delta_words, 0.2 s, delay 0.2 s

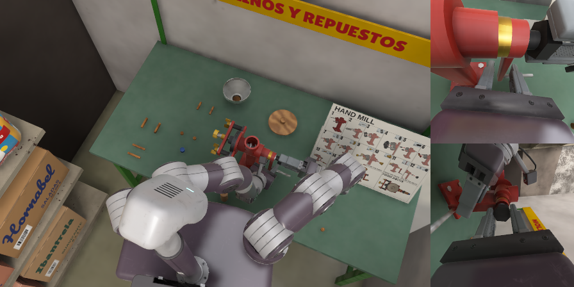R 191 1356 533, -91 -1 42, -4 -99 -11, 35. L 157 1436 545, 45 59 67, 82 2 -57, 34. Base. Camera 1515, -4 91 41, 100 4 0

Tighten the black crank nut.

R down 1 tipaway 0 open 17 L right 0 tipaway 0 B500500500
